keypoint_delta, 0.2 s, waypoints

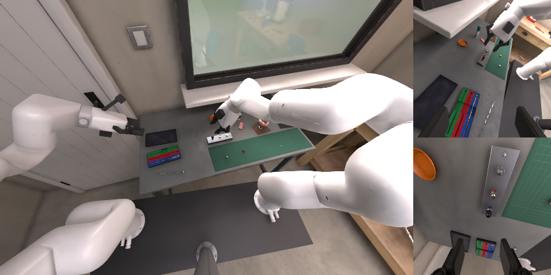R 51 555 462, -45 89 1, 38 20 -90, 52. L -277 434 355, 75 62 23, 54 -36 -76, 89. Camera 694, 0 82 57, 100 0 0

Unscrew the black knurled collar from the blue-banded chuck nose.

R472509499565530495511502505 L500500500500500500500500500
